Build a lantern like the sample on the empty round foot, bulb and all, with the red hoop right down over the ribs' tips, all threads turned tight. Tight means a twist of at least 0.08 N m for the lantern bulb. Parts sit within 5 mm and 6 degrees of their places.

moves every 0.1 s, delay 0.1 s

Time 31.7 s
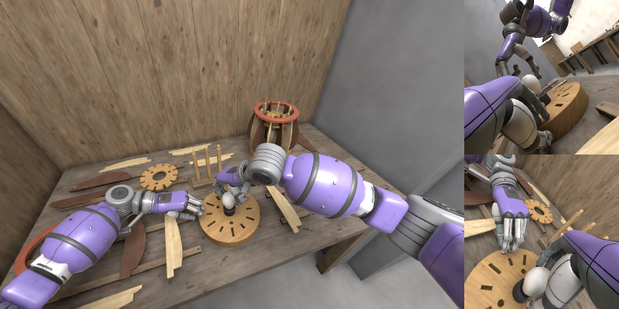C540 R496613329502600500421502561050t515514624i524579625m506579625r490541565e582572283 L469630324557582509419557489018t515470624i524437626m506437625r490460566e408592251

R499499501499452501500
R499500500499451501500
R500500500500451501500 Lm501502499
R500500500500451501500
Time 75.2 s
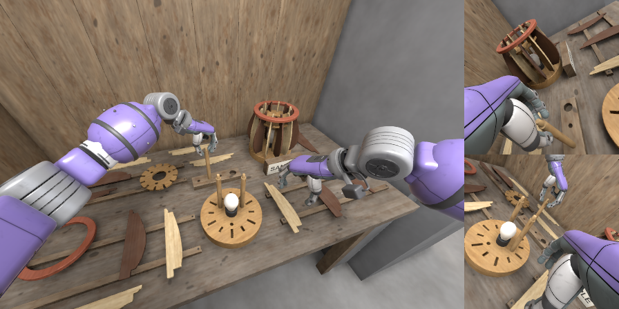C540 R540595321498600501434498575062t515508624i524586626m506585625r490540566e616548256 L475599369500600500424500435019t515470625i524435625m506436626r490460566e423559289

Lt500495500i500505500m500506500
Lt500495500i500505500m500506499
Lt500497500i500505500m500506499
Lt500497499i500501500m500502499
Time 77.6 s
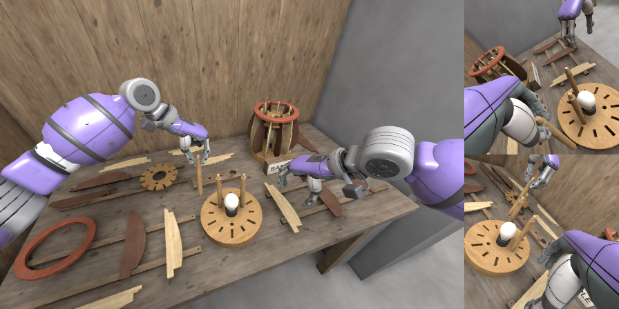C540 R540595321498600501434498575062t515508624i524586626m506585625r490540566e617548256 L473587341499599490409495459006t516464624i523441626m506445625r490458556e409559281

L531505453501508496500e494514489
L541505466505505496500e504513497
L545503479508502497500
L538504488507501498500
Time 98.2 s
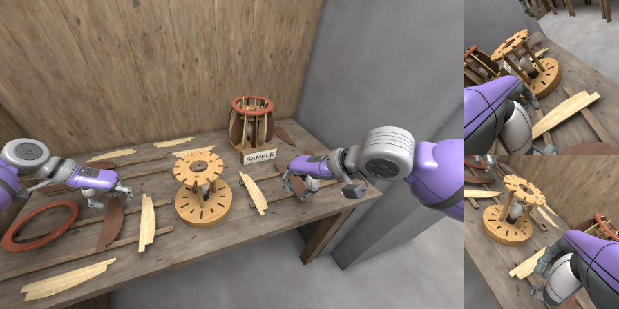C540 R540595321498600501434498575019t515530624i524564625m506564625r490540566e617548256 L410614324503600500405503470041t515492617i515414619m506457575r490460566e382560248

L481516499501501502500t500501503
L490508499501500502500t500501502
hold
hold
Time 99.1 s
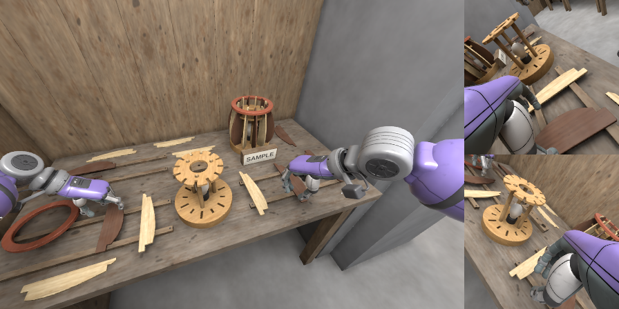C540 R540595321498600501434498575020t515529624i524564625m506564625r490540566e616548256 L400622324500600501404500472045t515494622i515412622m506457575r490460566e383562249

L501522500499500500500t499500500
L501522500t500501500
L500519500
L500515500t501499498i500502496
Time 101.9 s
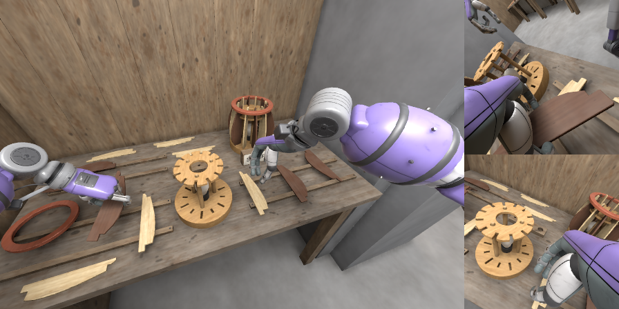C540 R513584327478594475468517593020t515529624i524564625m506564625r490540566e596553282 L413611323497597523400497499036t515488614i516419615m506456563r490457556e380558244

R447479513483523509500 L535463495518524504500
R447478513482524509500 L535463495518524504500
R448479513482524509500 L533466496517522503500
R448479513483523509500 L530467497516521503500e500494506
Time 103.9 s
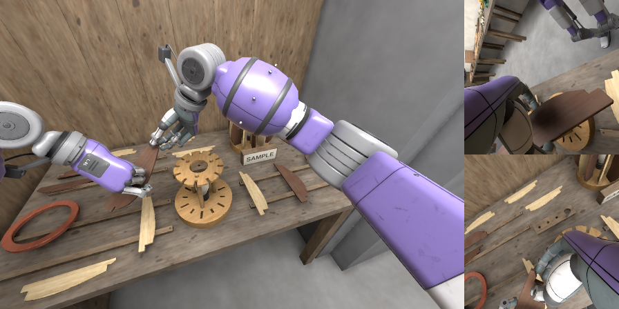C540 R452566336426558466522569569017t515531624i524563625m506563625r490540566e545548301 L440582321515576564419472552037t516488614i516419615m506455562r490457556e379553245

Rt500503500i500497500m500496500
R500500500t500503500i500497500m500496500
Rt500503500i500497500m500496500
Rt500503500i500496500m500496500 Lt499492499
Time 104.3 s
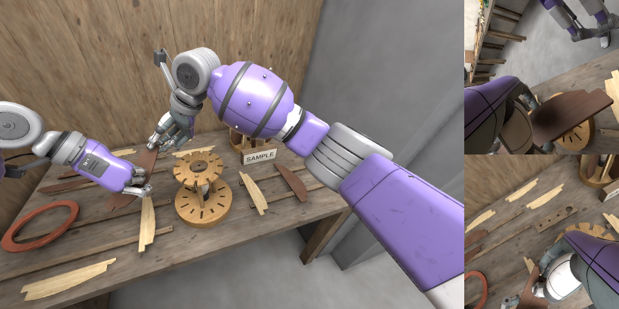C540 R450567335426558466522569569008t515535624i524559625m506557625r490540566e544549301 L440582321515576564419472552037t516488614i516419615m506455562r490457556e379553245

Rt500503500m500496500
Rt500499500i500496500m500501500
Ri500496500m500501500
Ri500497500
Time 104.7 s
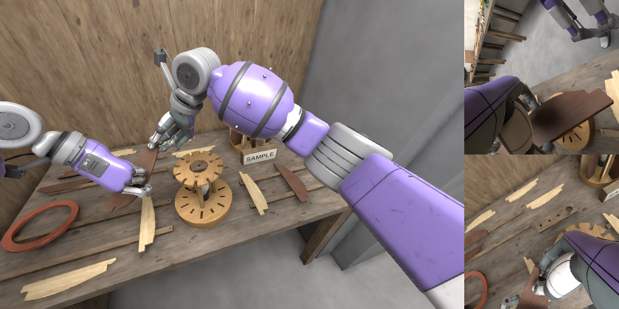C540 R450567335426558466522569569005t515536624i524555625m506556625r490540566e544549301 L440582321515576564419472552037t516488614i516419615m506455562r490457556e379553245

Rt500507498i499500499m500496499
Rt501513496i499498498m500494497r500500497 Lt500494499i500506499
Rt502516495i499496498m500493497 Lt500498500i500502500
Ri499494498r500500497 Lt500501501i500500501
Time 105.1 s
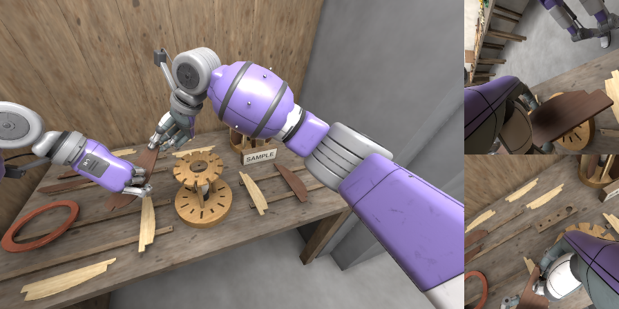C540 R450567335426558466522569569002t515538624i523555625m506555625r490540564e544549301 L440582321515576564419472552037t515489614i515419614m506455562r490457556e379553245

Rt501513496m499493497r500500497 Lt500501503i500499503
Rt501512496 Lt500502504i500498504
Rr500500497 Lt500502505i500498505
Lt500502505i500497506m500500501
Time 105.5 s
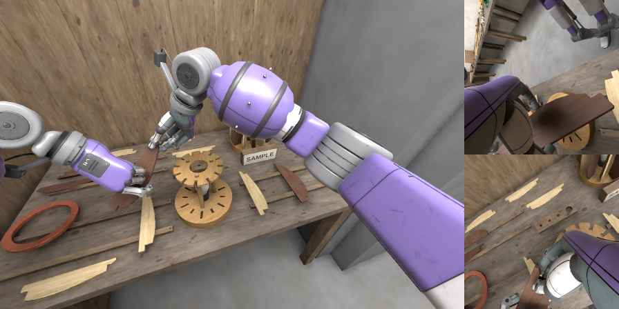C540 R450567335426558466522569569002t515538624i524555625m506554625r490540561e544549301 L440582321515576564419472552041t515491618i515416618m506455562r490457556e379553245

Rr500501497 Lt500502503i500497504m500501505r500502505
Li500498502m500501506r500503506
Lt500502501i500499500m500500506r500502507
Rr500501498 Li500499500m500500506r500500505
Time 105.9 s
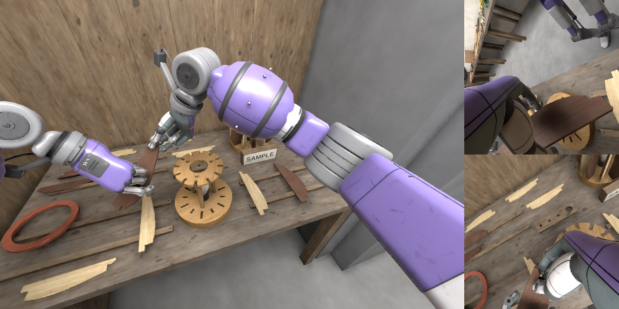C540 R450567335426558466522569569002t515538624i524555625m506554625r490541558e544549301 L440582321515576564419472552044t515493622i515412623m506456568r490460561e379553245

Lm500501505
L500498499m500501504r500500502
L498491493
R502500500500499500500 L495484487499499500500
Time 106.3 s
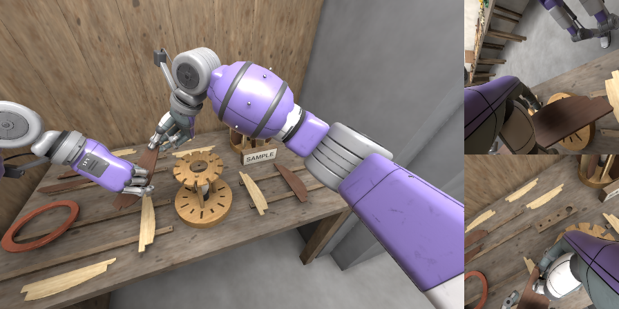C540 R450567335426558466522569569001t515538624i524555625m506554625r490542556e544549301 L440581320515576564419472552046t515495623i515412623m506457574r490460565e378553245

R510499497502497500500 L484483491498496499500t499500500
R522498494505495501500 L471486501496491498500t500499498i500503496
R535497492507493501500 L460492512492485497500t500495492i500508487
R544496490509491501500 L453497521489481496500t501490486i501509487
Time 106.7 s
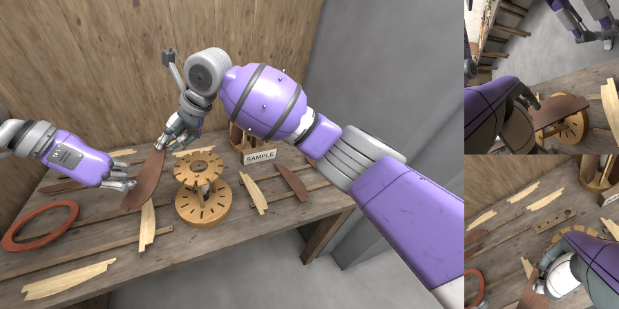C540 R457567333427559465518565574001t515538624i524555625m506554625r490542556e549550301 L431575319510578561414476545044t515494621i515414621m506456574r490460566e376548240

R550494491511489500500e551503490 L455504526485478496500t500492496i500502500
R553494494513487499500e552501486 L463513526482475495500t500500498i500500498
R554493498515486499500e550500483 L478525523480475495500t500499496i500501497
R554494502517485498500 L491537518479476496500t500499497i500503497
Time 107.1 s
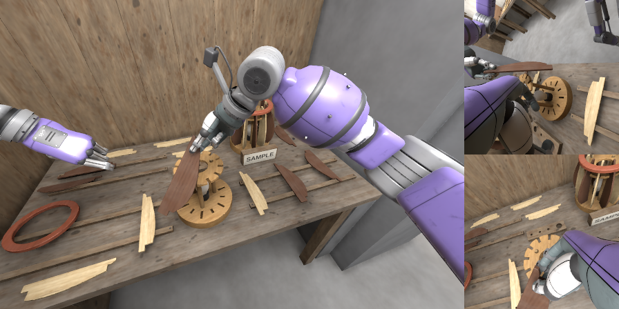C540 R479565330434566465505550586001t515538624i524555625m506554625r490542556e570552297 L412579328499591542402491517033t515487614i515420613m506456574r490460566e378549245

R550495508518484496500 L506547510480478496500t499501498i500500498
R543496514519484496500 L516552502483481496500t500502499i500498500
R532502521519484495500 L522553495487484497500t500501499
R522507526520484494500 L525553491490487497500e504516495
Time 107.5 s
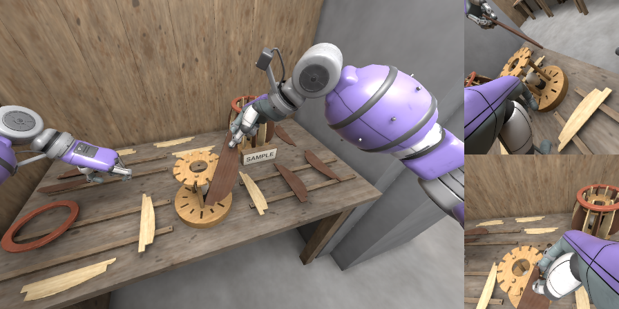C540 R500563334445578471485524596001t515538624i524555625m506554625r490542556e588552288 L415599330497599514401499487033t515487610i515420610m506456574r490460566e383556252

R509514532520483494500 L525549489492489497500
R498521535518484495500 L523542489494491497500
R487526534516486496500 L518533491496494498500
R481527530513488497500 L513523494498496499500
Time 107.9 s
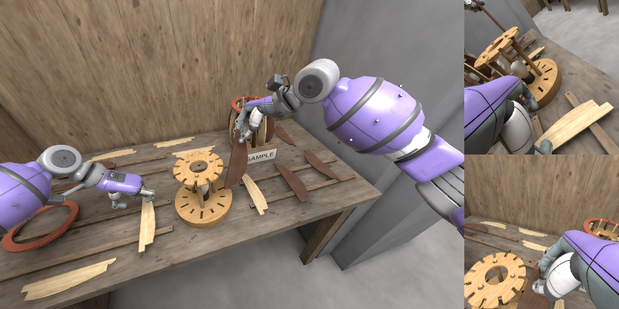C540 R504569347456588481465502594001t515538624i524555625m506554625r490542556e588554288 L425618326499600503404500473033t515486610i515420610m506456574r490460566e385564251

R483521522509492498500 L506511497499498499500
R488515515507495498500
R493508507 L500499500500500500500
R497502502501499500500
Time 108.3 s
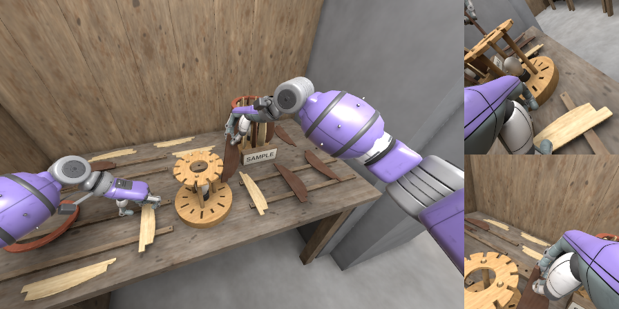C540 R498579358462592490452490587001t515538624i524555625m506554625r490542556e580558291 L428624324501600500405501469033t515486610i515420610m506456574r490460566e386566250

hold
hold
R497502498499498500500 L500510501
R494504497497496499500 L500521501
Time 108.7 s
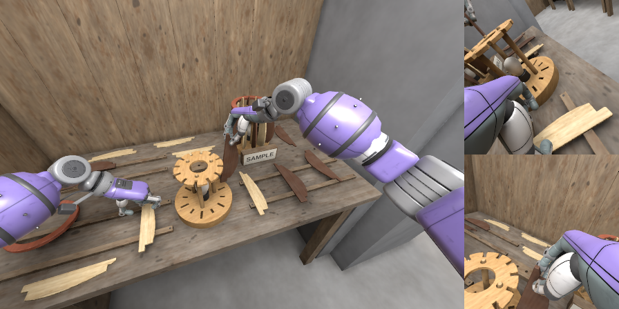C540 R497579358462592490451489587001t515538624i524555625m506554625r490542556e579558291 L428624324500600500405500469033t515486610i515420610m506456574r490460566e386566250

R493505497497496499500 L500524500
R494503498498496499500 L499519500
R497505498 L500511500
R499506499 L500504499
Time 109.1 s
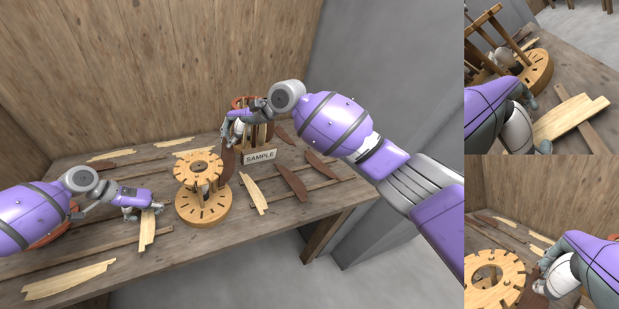C540 R495581357464592484446493584001t515538624i524555625m506554625r490542556e576558292 L428633324501600500405500469033t515486610i515420610m506456574r490460566e388570250

hold
hold
hold
L500505500500499501500
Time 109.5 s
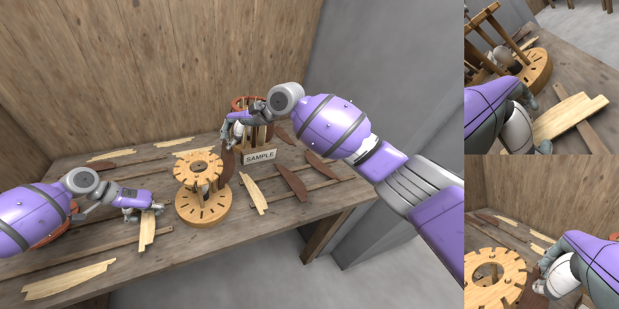C540 R494583356464592484446494584001t515538624i524555625m506554625r490542556e576559292 L428634324500600500405500470033t515486610i515420610m506456574r490460566e388571250

R501501500 L500510500t501498497i501503497
R501503499 L500512500t501496497i501505498
R500504500 L500510500t501495497i501505498
R500505500 L500506500t500496499i500504500
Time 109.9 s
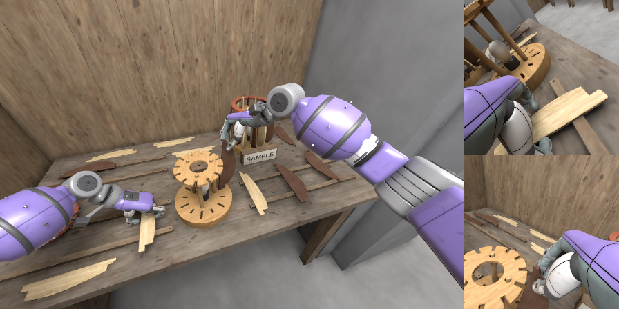C540 R495584356464592484446494584001t515538624i524555625m506554625r490542556e576559292 L428638324500600500405500469029t516484607i516423608m506456574r490460566e389572250

R500505500 Lt500495500i500505500
Lt500499500i500501500
Lt500497499i500503498m500500499r500500499
Lt501495499i501505498m500500497r500500497
L500500500t501494499i501506498
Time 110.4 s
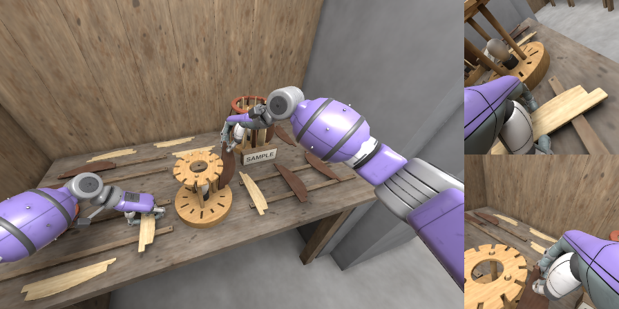C540 R495585356464592484446493584001t515538624i524555625m506554625r490542556e576560292 L428639324500600500405500469026t516481607i516425608m506456574r490460566e389573250

L500497500t501494499i501507498m500500497r500500497
L500493500m500500497r500500497
L500491501m500500497
L500492501m500500497r500499497
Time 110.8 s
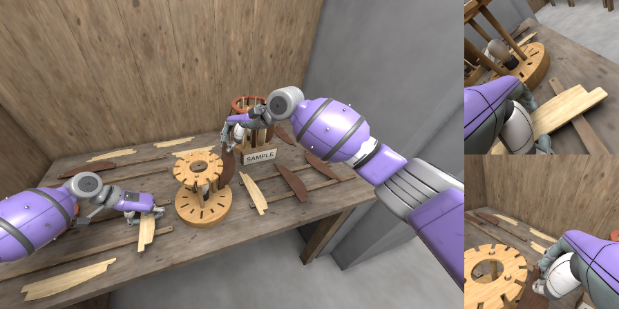C540 R495585356464592484446494584001t515538624i524555625m506554625r490542556e576560292 L428637324499600500405500469024t517481606i516426607m506456570r490460562e389572250

L500495500
Lm500500497r500499497
hold
Lt500494499m500500497r500499498
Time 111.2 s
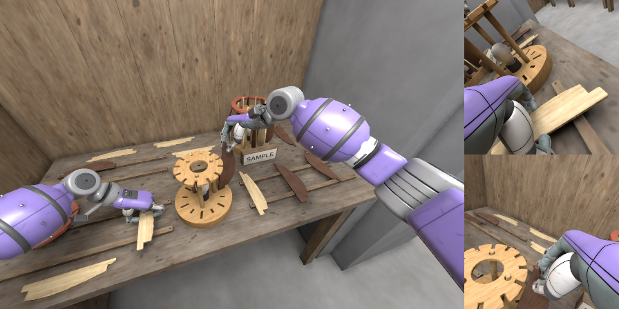C540 R495585356464592484446494584001t515538624i524555625m506554625r490542556e576560292 L428635324499600500405500469024t517481607i516426607m506456567r490459558e388571250

R499500499 L501498500
R494501497501500497500e499495503 L501489500500501500500
R489502494503499493500 L501478499502502499500m500499499r500499499e492488498
R488502493504499493500 L503468496507506496500
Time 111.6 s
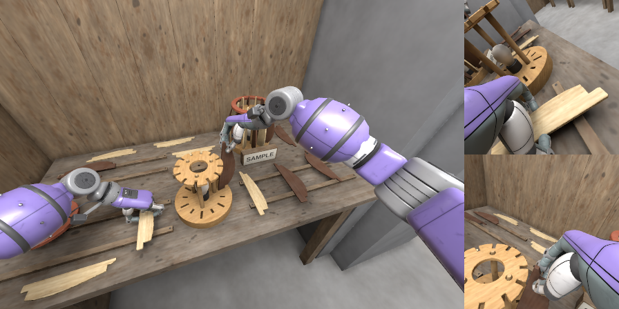C540 R493585356466593484446494584001t515538624i524555625m506554625r490542556e576559292 L428633324499600500405500469024t517481607i516426607m506456564r490458556e388570250

R488503493504500494500 L507463492513512493500
R493505495502500496500 L510467489517515492500
R497505498501500498500t500509497i499495498m500495498r500501500 L511469489519517491500
Rt500503499i500498499m500498499 L511471489520518490500
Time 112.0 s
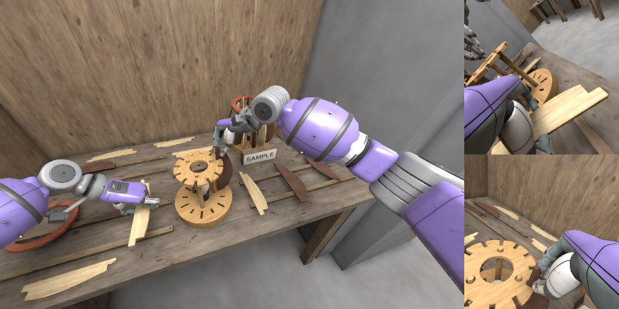C540 R489587353475596489445495583001t515538624i524555625m506554625r490542556e574558294 L432619322509598518402512485025t517481607i516426607m506455563r490457556e382565244

Rt500499500i500501500m500501500r500499500 L511472490520518490500
Rt500499500i500502500r500499500 L510472489520518490500
Rt500499500i500502500m500502500 L510472490520518490500
R500499500t500498500i500503500m500503500 L511473491520518490500
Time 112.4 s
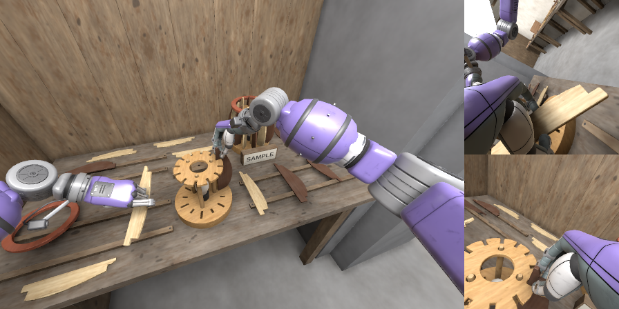C540 R489588353475596489445495583005t515536624i524556625m506555625r490542556e573558294 L437605318531586541405526518025t517481607i516426607m506455563r490457556e379563236

R500496500t500496500i500505500m500506500r500500502 L511473490520518490500
R502488501r500499505 L510473491520518490500e501504498
R503479502t500498500i500502500r500498506 L510473492520518490500
R501473500501497501500t500497500i500503500m500504500r500499506 L510475493519517491500
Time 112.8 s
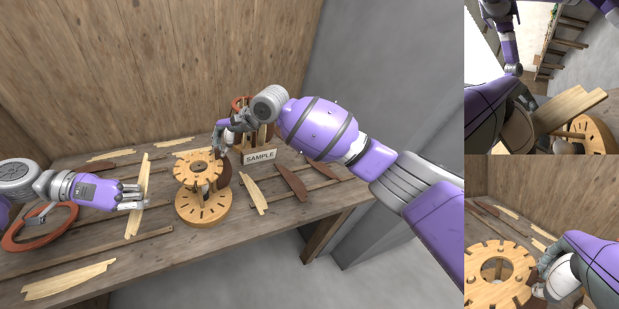C540 R490585353475596489445495583013t515533624i524561625m506561625r490541558e573557294 L443592314556565552419528551025t517481607i516426607m506455563r490457556e379564234

R496470497502492502500t500497500r500500505 L509478493517515492500
R487473491504484505500 L507483495513511494500
R479474485506476508500r500500502 L505488497509508495500
R475474482508472509500 L503494498
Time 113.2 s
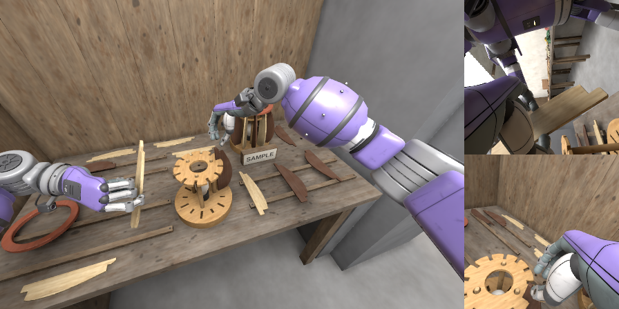C540 R487573352473596489435490575019t515530624i524564625m506564625r490540565e573553295 L447581311574543552436521574025t517481607i516426607m506455563r490457556e381568236

R476471482509471510500
R477469481509471510500 L500500500500501500500
R478469481509472509500
R478471480509472509500
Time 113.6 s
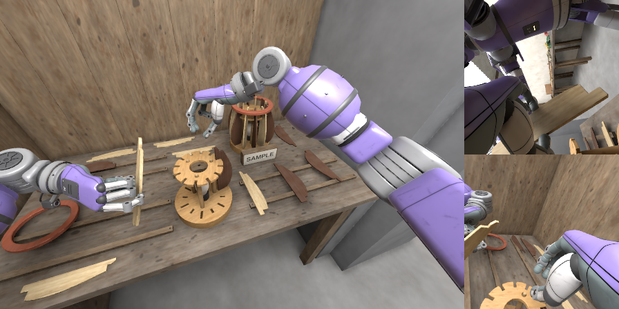C540 R476560343464593488412471539020t515530624i524564625m506564625r490540566e566553298 L448580310577540550439519577025t517481607i516426607m506455563r490457556e382569237

R477475479509472509500
R476479477510471509500 Lt499493498i501506499
R476485475510471508500
R475494474509472508500
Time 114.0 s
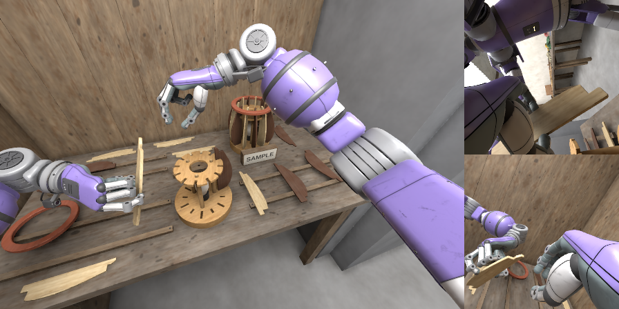C540 R466549334458589484410457495020t515530624i524564625m506564625r490540566e554551300 L448580310577540550440519577025t516481607i516426607m506455563r490457556e382569237

R476501475507476507500e472497500
R481505479505481505500
R488504486504487503500
R494503492
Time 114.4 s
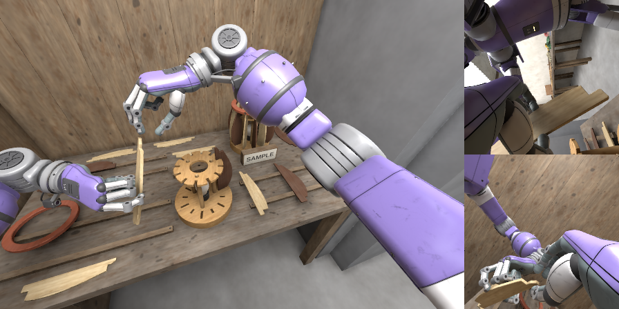C540 R456548323456587478424450458020t515530624i524564625m506564625r490540566e541549301 L448580311577540550440519577024t515480606i517426608m506455563r490457556e382569237

hold
R500500500500500500500
R500500501
hold
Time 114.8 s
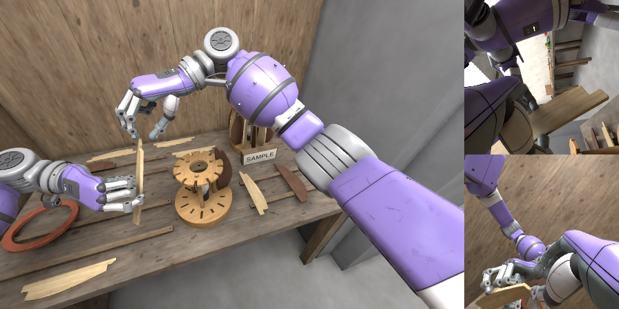C540 R454549321456587477427450453020t515530624i524564625m506564625r490540566e539550301 L448580311577540550440519577024t515480606i517426608m506455563r490457556e382569237

R500501499
R499506496502500501500
R497512493503499502500 Lt502494498
R495516493
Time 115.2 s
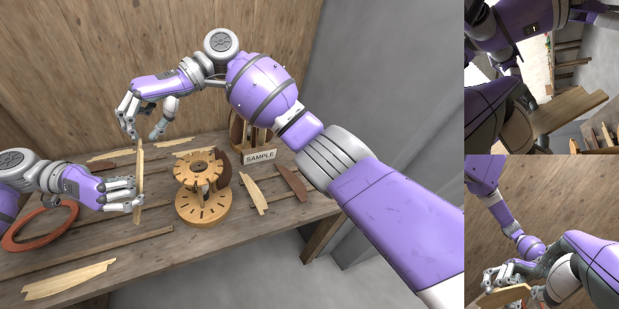C540 R454550321455587478427451452020t515530624i524564625m506564625r490540566e540551300 L448580311577540550440519577024t515480606i517426608m506455563r490457556e382569237

R494516496t500503500i500499500m500498500
R494516497t500505500i500497500m500495500
R495513498 Lt499495499
R497507499501500500500t500504500i500497500m500495500
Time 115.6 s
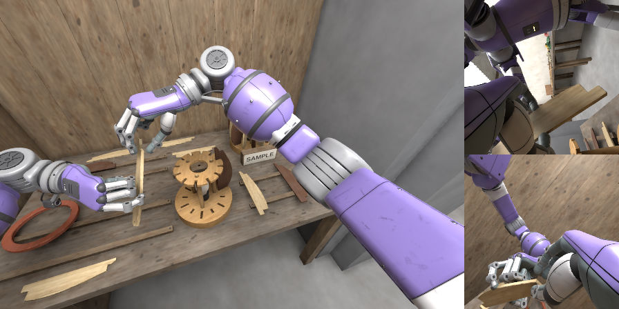C540 R452556319454587479428450451018t515531624i524563625m506563625r490540566e539556299 L448580311577540550440519577024t517479606i517425608m506455563r490457556e382569237

R499502500t500504500i500497500m500495500
Rt500504500i500497500m500495500
Rt500504500i500496500m500495500
Rt500501500m500499500
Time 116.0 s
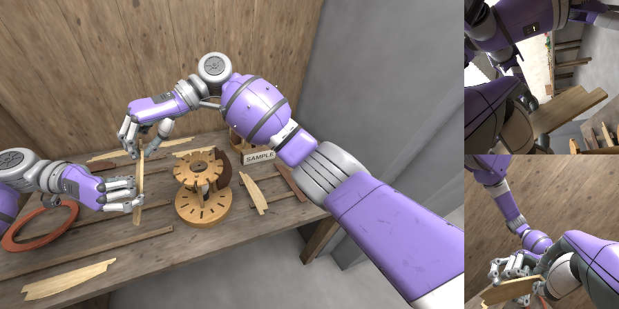C540 R451559318454587480428451451006t515537624i524559625m506556625r490540566e539557299 L448580311577540550440519577024t516480606i517426608m506455563r490457556e382569237

Rt500499500i500496501 Lt500496499i501505498
Ri500496500 Lt500499500i500502500
Ri500495500 Lt500501500i500499500
Rt500506499i499498499m500498499 Lt500501500i500499500
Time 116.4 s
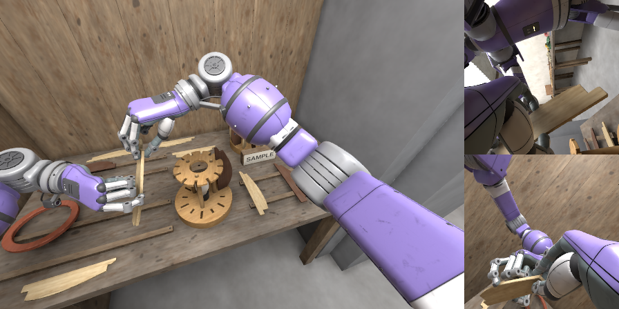C540 R451559318454587480428451451005t515536625i524555626m506556626r490540566e539557299 L448580311577540550440519577025t516480606i517425608m506455563r490457556e382569237

Rt501512497i499497499m500495498r500500498 Lt499502500i500498500
Rt502517494i498495497m500493497r500500497 Lt498502500i500498499
Ri498493497 Lt499506504i499495504m500500502r500501502
Ri498492497m499492497r500500497 Li499496504m500501506r500501505
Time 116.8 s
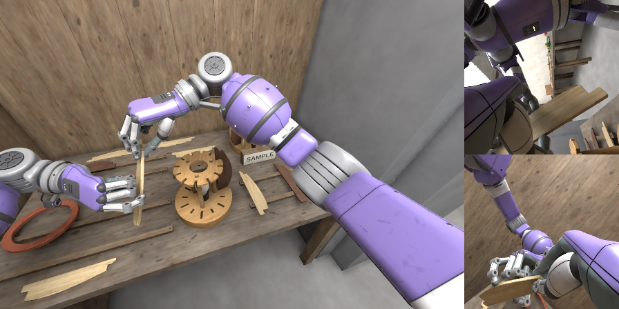C540 R451559318454587480428451451002t515538624i524555626m506555625r490540564e539557299 L448580311577540550440519577028t515482606i516423608m506455563r490457556e382569237

Rt501514495m499492496r500500497 Li499498503m500500506r500503506
Lm500500506r500502506
Ri499492497r500501497 Lm500500505r500501505
Lm500501504r500500504
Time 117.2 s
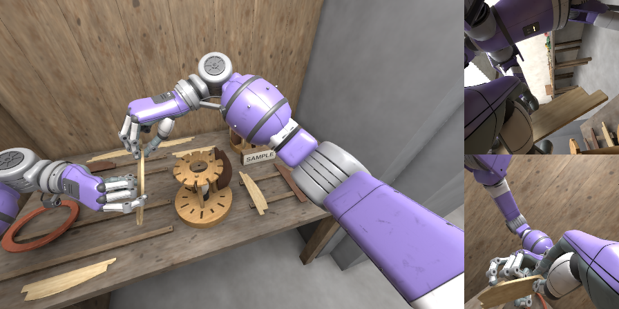C540 R451559318454587480428451451001t515538624i523554626m506554625r490540560e539557299 L448580311577540550440519577035t515487610i515419612m506456569r490460562e382569237

L498499499
Rr500501498 L491495494m500500502
R500500500500501500500 L485492488499498500500m500500501e494496485
R501503499501506498500 L486495483495492501500e494497472
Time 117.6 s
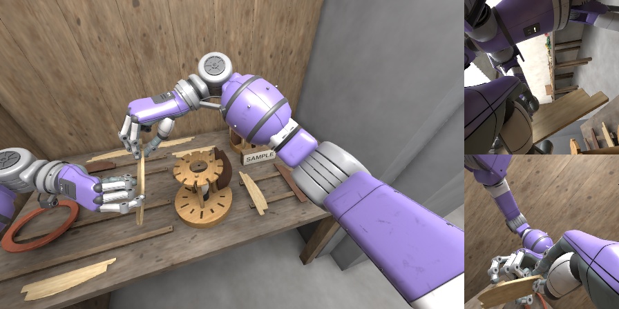C540 R451559318454587480428451451001t515538624i524554626m506554625r490542558e539557299 L446579309577539550439519577034t515487610i515419612m506457574r490460566e381568235

R503507498503511496500r500501499 L490499480490486502500e493494462
R505510498506517494500 L494502481484481503500t500500499i500500498e491485461
R506515498507523492500 L495505485479479503500
R505515498508525491500 L493505490476479503500i500500499
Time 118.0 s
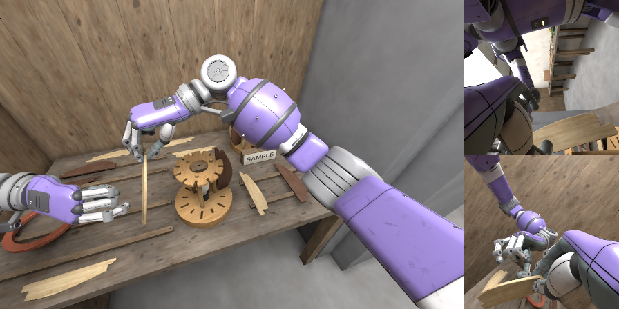C540 R452562318457590491418458461001t515538624i524554626m506554625r490543556e546560298 L441578302565550558425528560034t515487610i515419611m506457574r490460566e378564221

R505516498508526491500 L490506493475479503500
R505516498507525491500 L487507496475480503500
R505516498507525491500 L486507497475480503500
R504516499508526491500 L484508498475479503500
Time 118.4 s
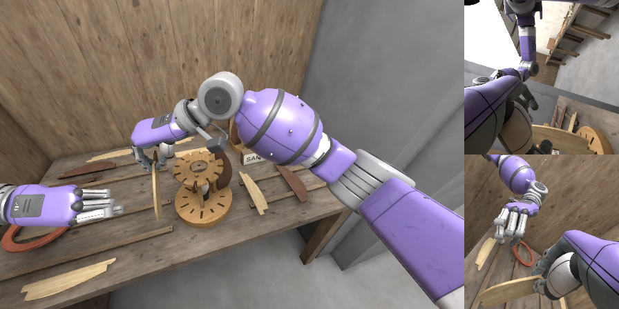C540 R455569318472595516404473492001t515538624i524554626m506554625r490543556e557560298 L436582299544573552410539521034t515487609i515419610m506457574r490460566e376556211

R504516500508526490500 L483509498475479504500
R504515500507525491500 L482510498475478504500
R503514500507523492500 L481512498477476504500
R502511500506518494500 L480513498479475505500
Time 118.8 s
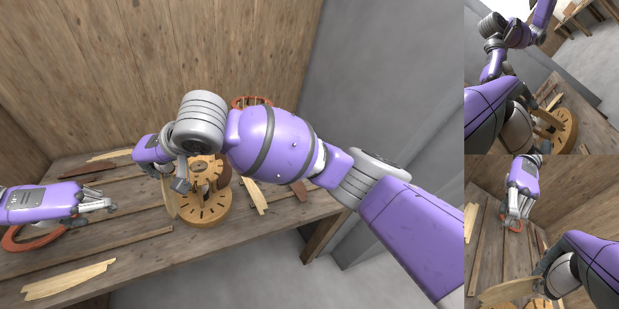C540 R458576318495594534405486527001t515538624i524554626m506554625r490543556e554559298 L428586297525592531409533477034t515487609i515419610m506457574r490460566e375551208

R501506500504512496500 L479514498480475505500e498488497
R501503500 L478517497481474505500e499492497
L476520496482472505500e500496495
R500500500500500499500 L475521494486471505500e502501491
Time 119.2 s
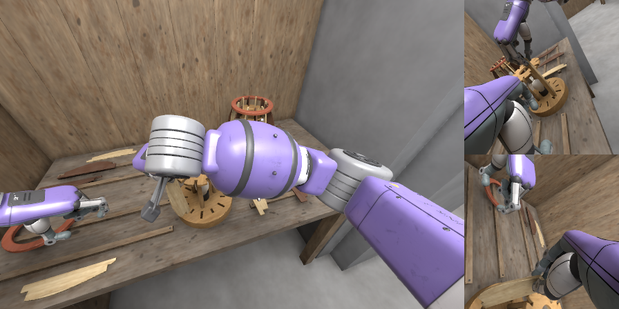C540 R459579319508592539411489544001t515538624i524554626m506554625r490543556e549559298 L418593295510599508424513436034t515487609i515419610m506457574r490460566e374547207

L474524492489469505500e503501488
R500500500500500500500 L473527490492468505500e505505485
R500499500 L473529489494469505500
L473532487498468504500
